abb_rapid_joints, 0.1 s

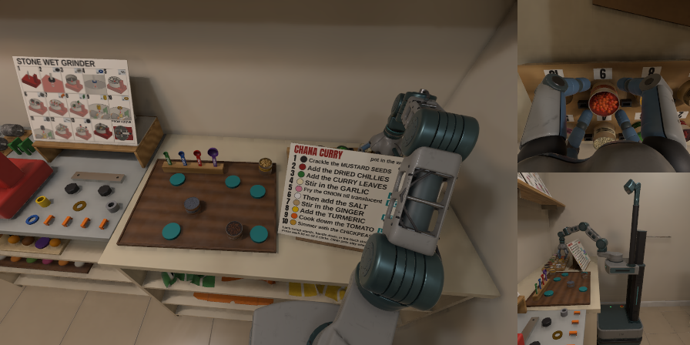R joints 29 -13 42 74 -2 63 -63, 663 -211 921, 1 1 -100, 67 75 2, 68, tips 0 -44 158, 44 0 158, 0 44 158, -44 0 158. Torso joints 594. Base. Head 5 48. Camera 19 170 1565, 67 6 -74, 9 -100 0
MoveAbsJ [29.2,-12.6,42.0,74.3,-2.0,63.5,-63.1], vmax, fine, tool0;
g_MoveTo 68.4;
Set_thumb [0.0,-43.6,157.6];
Set_index [43.6,0.0,157.7];
Set_middle [0.0,43.9,158.0];
Set_ring [-43.6,0.0,157.6];
Set_torso [594.4];
Set_base [0.0,0.0,0.0];
Set_head [5.1,48.0];

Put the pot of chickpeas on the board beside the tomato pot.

MoveAbsJ [29.1,-12.5,41.3,73.9,-2.0,64.5,-63.0], vmax, fine, tool0;
g_MoveTo 68.0;
Set_thumb [0.0,-43.4,157.6];
Set_index [44.0,0.0,157.7];
Set_middle [0.0,43.6,157.2];
Set_ring [-43.9,0.0,157.5];
Set_head [5.0,47.9];
